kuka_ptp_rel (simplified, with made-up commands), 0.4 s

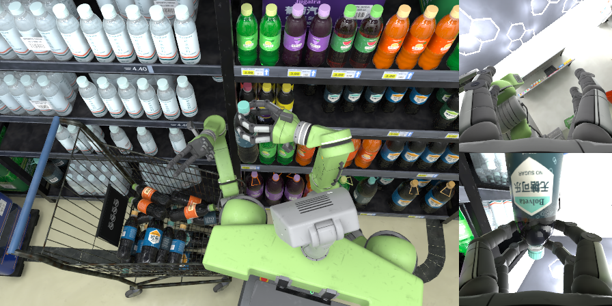R joints -46 36 78 65 74 -119 -43, 321 252 1516, 18 97 -13, -97 20 13, 53, tips 19 -34 146, 18 35 146, -18 19 146, -18 -18 145. L joints 30 -6 65 59 -90 -148 139, 243 423 1302, -86 4 52, -31 76 -57, 126, tips 18 73 147, 18 -74 147, -18 -73 147, -18 73 147. Torso joints 693. Base. Camera -250 86 2432, 43 17 -88, 27 -96 -5

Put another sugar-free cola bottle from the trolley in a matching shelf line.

R: PTP_REL {A1 -3.82, A2 -12.18, A3 -5.43, A4 18.87, A5 -29.84, A6 4.67, A7 -7.38}
R: GRIP(38.5)
R: SET_index({index_x 0.0, index_y 0.1, index_z -1.1})
R: SET_middle({middle_x 0.0, middle_y 1.0, middle_z 0.0})
R: SET_ring({ring_x 0.0, ring_y -1.0, ring_z 1.1})
L: PTP_REL {A1 -3.71, A2 -1.74, A3 -1.32, A4 7.37, A5 18.97, A6 2.90, A7 -7.19}
